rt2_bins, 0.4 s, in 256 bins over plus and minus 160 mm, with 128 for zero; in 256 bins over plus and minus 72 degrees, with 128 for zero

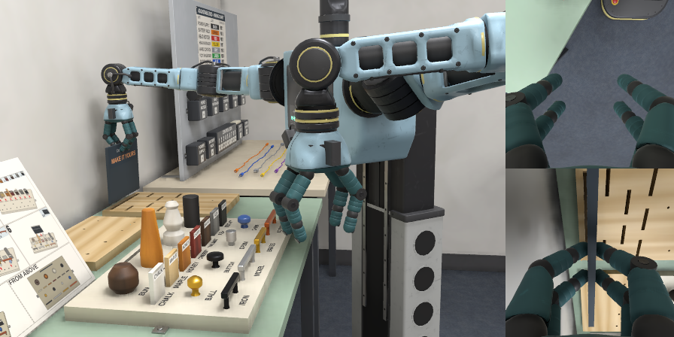R 406 -672 1001, 0 -1 -100, -82 58 -1, 1, tips 19 -7 131, 19 11 131, -19 10 131, -19 -7 130. L 303 360 1013, 0 0 -100, -100 0 0, 60, tips 18 38 131, 19 -38 131, -19 -38 131, -19 38 131. Base. Camera 661 983 1238, -38 -91 -19, -92 39 -4

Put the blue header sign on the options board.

0 136 199 133 128 128 128 255 128 128 128 128 128 128 128 128 128 128 128 128 128 128 128 128 128 128 118 128 128 128 128 128 128 128 128 128 128 128 128 128 128 128
